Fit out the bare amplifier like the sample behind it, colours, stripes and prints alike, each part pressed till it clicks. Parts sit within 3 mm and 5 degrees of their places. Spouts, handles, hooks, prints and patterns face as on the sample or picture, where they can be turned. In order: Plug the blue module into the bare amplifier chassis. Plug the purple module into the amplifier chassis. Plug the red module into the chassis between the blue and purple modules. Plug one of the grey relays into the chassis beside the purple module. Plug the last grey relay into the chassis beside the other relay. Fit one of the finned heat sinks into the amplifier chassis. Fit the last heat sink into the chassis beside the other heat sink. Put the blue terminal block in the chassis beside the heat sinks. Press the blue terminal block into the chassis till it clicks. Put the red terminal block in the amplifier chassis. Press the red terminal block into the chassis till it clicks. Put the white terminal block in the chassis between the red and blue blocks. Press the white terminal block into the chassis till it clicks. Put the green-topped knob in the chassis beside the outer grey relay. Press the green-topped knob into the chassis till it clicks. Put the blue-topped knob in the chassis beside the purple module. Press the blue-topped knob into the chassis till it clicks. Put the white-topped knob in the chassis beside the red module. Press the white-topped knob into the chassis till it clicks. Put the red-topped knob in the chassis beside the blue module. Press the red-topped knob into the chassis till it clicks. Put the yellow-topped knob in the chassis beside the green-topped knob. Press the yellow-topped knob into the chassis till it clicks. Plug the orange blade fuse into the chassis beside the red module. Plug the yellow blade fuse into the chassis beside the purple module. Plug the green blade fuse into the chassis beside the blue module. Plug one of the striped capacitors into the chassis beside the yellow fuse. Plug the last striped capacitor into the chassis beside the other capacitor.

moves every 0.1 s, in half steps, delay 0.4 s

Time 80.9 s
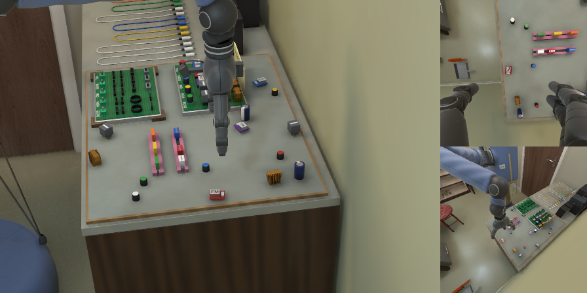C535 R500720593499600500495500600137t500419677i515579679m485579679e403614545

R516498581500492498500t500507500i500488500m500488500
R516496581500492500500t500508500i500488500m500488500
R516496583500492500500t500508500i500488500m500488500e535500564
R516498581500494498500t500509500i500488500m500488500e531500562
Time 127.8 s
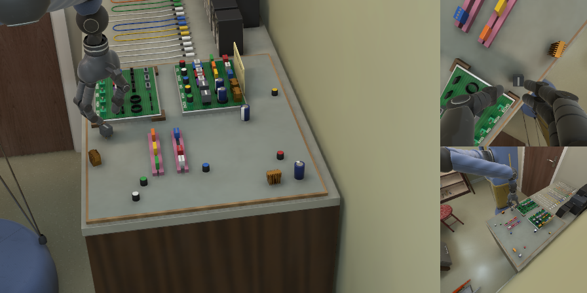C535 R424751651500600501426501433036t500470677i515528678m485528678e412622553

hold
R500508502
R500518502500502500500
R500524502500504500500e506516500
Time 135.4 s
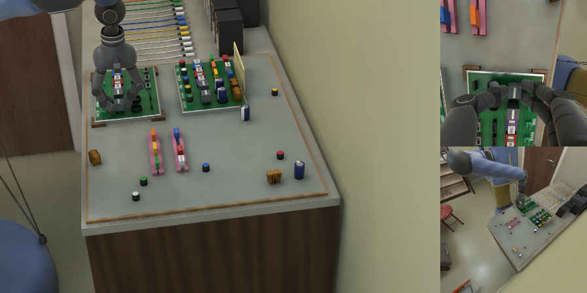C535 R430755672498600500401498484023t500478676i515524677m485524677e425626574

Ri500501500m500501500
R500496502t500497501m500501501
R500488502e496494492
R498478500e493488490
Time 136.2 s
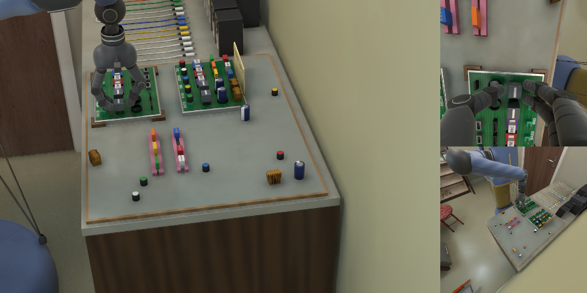C535 R430754672498600500401498484034t500471677i515527678m485528678e425625574

R477498399500480498500e443504395
R474498386500476498500e432510386
R474498382500476500500e422514384
R474500382498476500500e418518388
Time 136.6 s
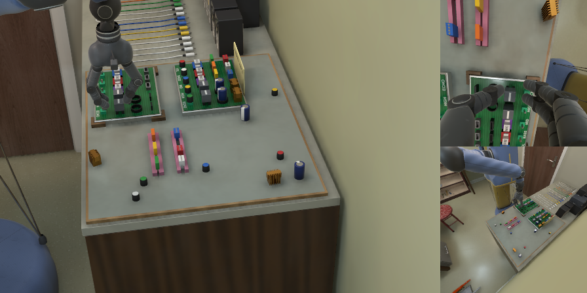C535 R429749664499600500402499479035t500471677i515528678m485528678e421621567

R475506395498478500500e421524402
R480510413498482500500e432524420
R487510443498488500500
R493506474
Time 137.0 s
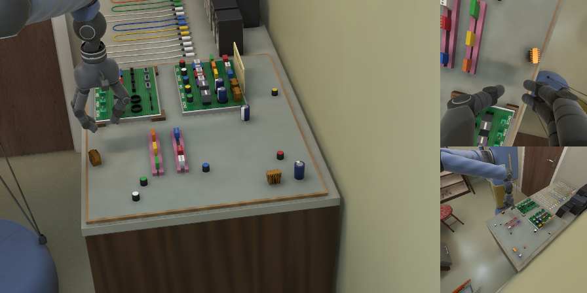C535 R424750638500600501407500462035t500471677i515528678m485528678e406623543

R496504492498498500500
hold
hold
R498496502
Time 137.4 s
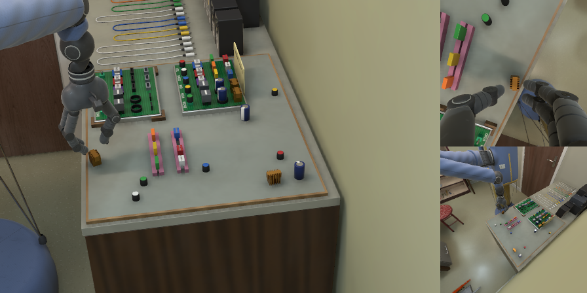C535 R420752621500600501413501451035t500471677i515528678m485528678e391627526

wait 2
R498508502
R500518502
R500522502
R498522502
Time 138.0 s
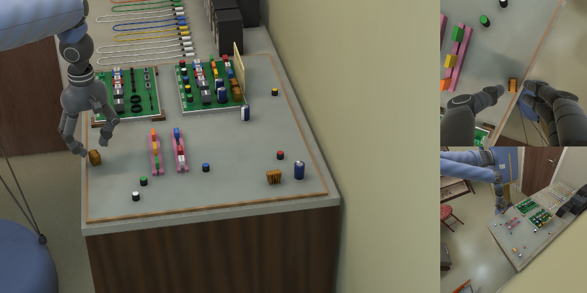C535 R420752620500600500413500451035t500471677i515528678m485528678e390628525

R498520502
R498514502
hold
hold
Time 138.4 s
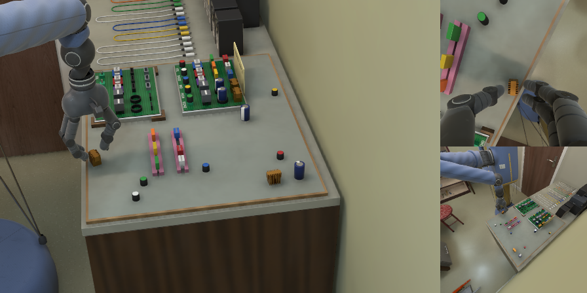C535 R420756621500600500413500451035t500471677i515528678m485528678e392630525

hold
hold
Rt500505500i500497501m500495500
Ri500496501m500494500
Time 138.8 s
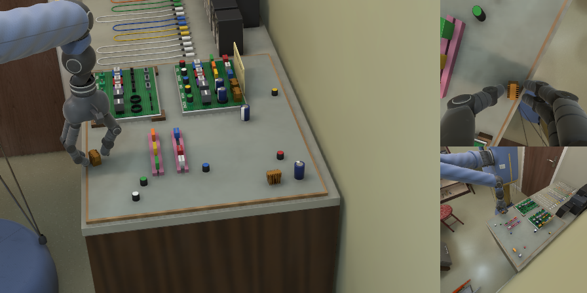C535 R420759621500600500413500451035t500471677i515528678m485528678e393633525

Rt500505500i500496500m500494500
Rt500505500i500494500m500494500
Rt500505500i500494500m500494500
Rt500505500i500495500m500494500
Rt500501500i500494500m500499500
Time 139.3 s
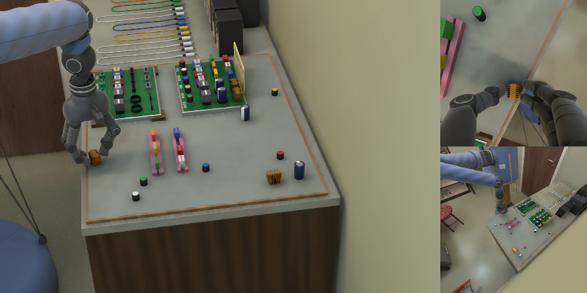C535 R420759621500600500413500451027t500475677i515526679m485523678e393632525

Rt500503499i500497499m500497499
Rt500508497i500494498m500494498
Rt500513495i500492496m500490496
Rt500513495
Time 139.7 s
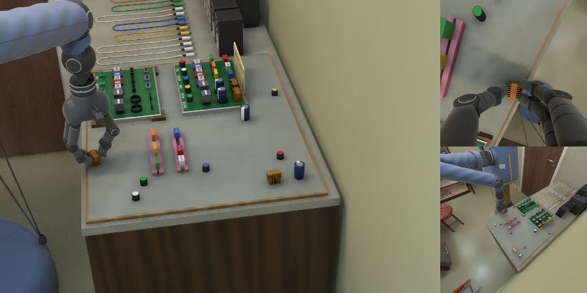C535 R420759621500600500413500451019t500478677i515521679m485519679e393632525

R500488502t500513495i500491497m500489496
R502476506e492486498
R507456524500504500500e503470514
R515444549500508500500e520462533
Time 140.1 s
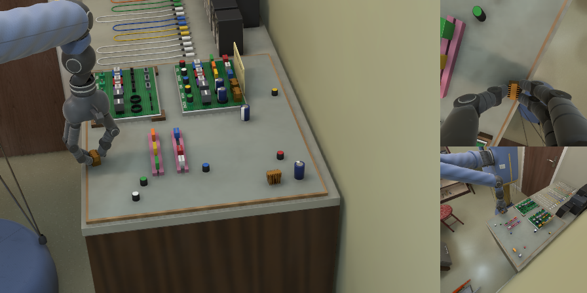C535 R420759621500600500413500451017t500479677i515520678m485518678e393632525

R532454578498510502500e551466563
R543476600498514502500e574478588
R546490613498518502500e579486600
R546496613500518502500e573492602
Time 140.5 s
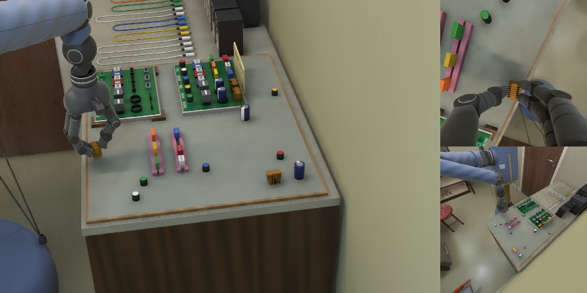C535 R421753624500600500412500453017t500480677i515520678m485518678e393629527

R546498613500516502500e567496600
R546496613500518500500
R546498615500518500500
R546500615500516500500e551510601
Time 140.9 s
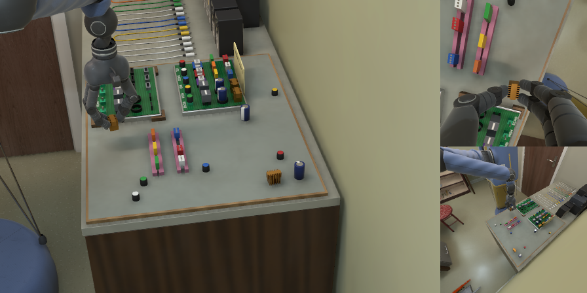C535 R431748646498600499407498463017t500480677i515520678m485518678e408622547

R541504602500516500500e541512592
R536506586500514500500e532516576
R521508555502508498500e520516547
R511504529502504498500
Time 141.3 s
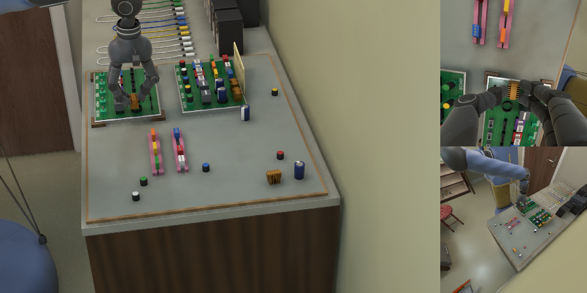C535 R442748671496600499403496476017t500480677i515520678m485518678e423621571

R501500510
hold
hold
hold
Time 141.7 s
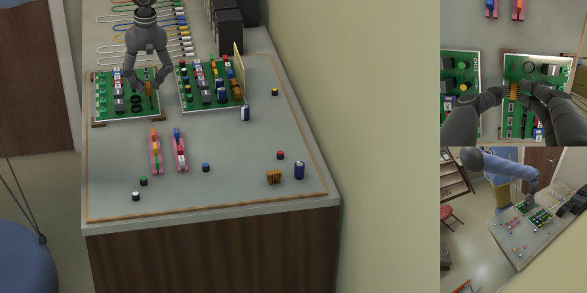C535 R449750687496600499401496484017t500480677i515520678m485518678e430623589

R498500502500492498500
R500500502502488498500
R498502502502492500500
R498506500
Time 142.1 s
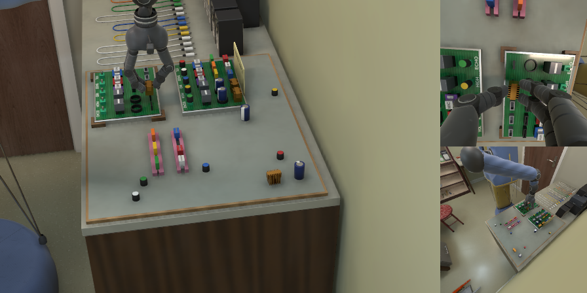C535 R449750688496600499401496485017t500480677i515520678m485518678e430624590

R498510502
R498510502
R498510502
R498510502
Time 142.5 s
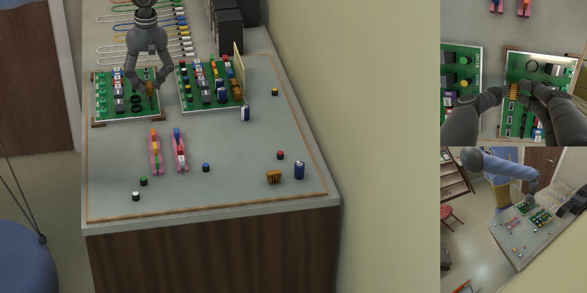C535 R449751688496600500402497479017t500480677i515520678m485518678e430624590

hold
R498500502
hold
hold
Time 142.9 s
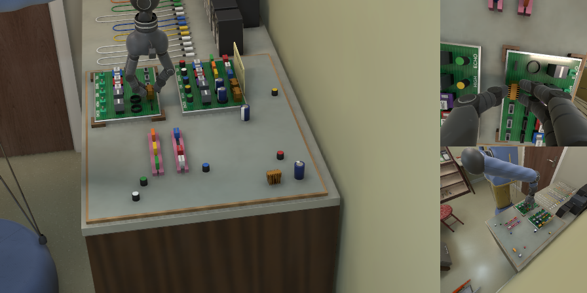C535 R449754687496600500402496479017t500480676i515520678m485518678e431626590

R500506502t500516494i500488496m500487495
R500516502t500528487i500479491m500478490
R498522502t500537479i500470486m500469485
R498528502t500537479
R498526502i500470486
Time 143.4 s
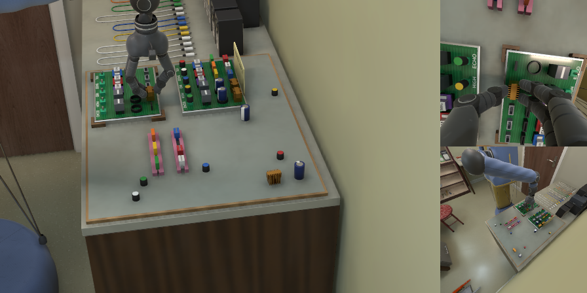C535 R449755687497600500402497479017t500480676i515520678m485518678e431627590

R498524502
R498514502
R498504502
R498500502
